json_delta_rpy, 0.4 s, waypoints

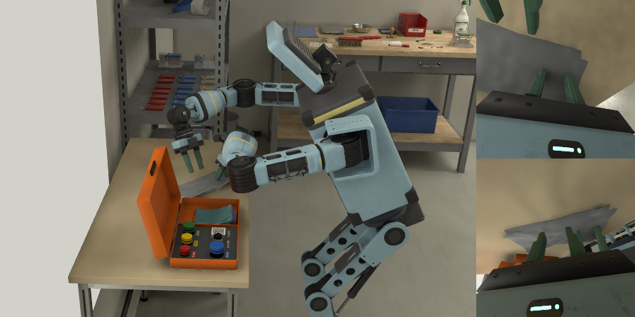R 570 -49 48, -34 32 -88, -71 -71 1, 38. L 471 -57 17, 35 -30 -89, -66 -75 0, 36. Base. Camera 379 2057 1052, 1 -91 -41, -100 -3 3

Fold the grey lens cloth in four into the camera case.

{"right": {"position": {"x": 0.1, "y": -0.1, "z": 0.0}}, "left": {"position": {"x": -26.6, "y": 11.1, "z": -1.0}, "rotation": {"roll": -0.1, "pitch": -0.1, "yaw": -6.1}}, "base": {"forward": 0.1, "left": 0.2, "turn_left": 0.0}}
